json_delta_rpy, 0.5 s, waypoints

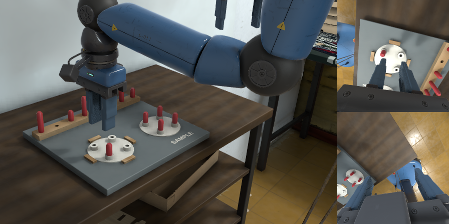R 525 83 239, 0 0 -100, 0 -100 0, 94. L 356 472 98, 0 0 -100, 86 50 0, 30. Base. Camera -366 614 493, 83 -33 -45, -34 -94 5

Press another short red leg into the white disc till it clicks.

{"right": {"position": {"x": 0.7, "y": 0.5, "z": -0.6}}, "left": {"position": {"x": 137.0, "y": 43.9, "z": -18.9}, "rotation": {"roll": -0.1, "pitch": 0.1, "yaw": 0.0}}, "base": {"forward": 0.2, "left": 0.2, "turn_left": 0.0}}
